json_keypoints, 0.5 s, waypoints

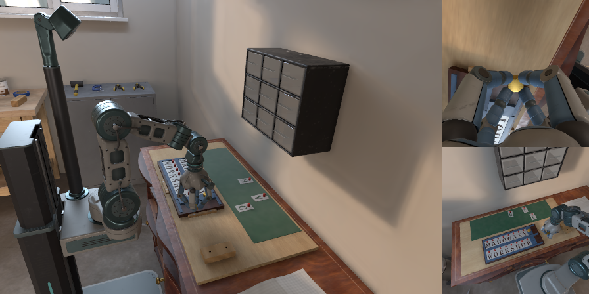R 365 -124 96, 0 -1 -100, -89 46 -1, 21, tips 0 -19 157, 20 0 157, 0 21 158, -20 0 158. Base. Camera 91 -989 775, 36 83 -43, 93 -37 4
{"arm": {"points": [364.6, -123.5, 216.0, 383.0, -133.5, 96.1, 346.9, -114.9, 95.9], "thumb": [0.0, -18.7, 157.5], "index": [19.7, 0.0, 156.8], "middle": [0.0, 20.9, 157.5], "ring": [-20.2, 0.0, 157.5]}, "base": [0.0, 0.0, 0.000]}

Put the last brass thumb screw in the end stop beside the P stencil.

{"arm": {"points": [366.7, -30.7, 215.5, 379.3, -32.7, 95.5, 353.9, -27.9, 95.5], "thumb": [0.0, -7.9, 152.5], "index": [5.9, 0.0, 150.0], "middle": [-1.0, 5.2, 150.5], "ring": [-4.4, 0.0, 149.6]}}
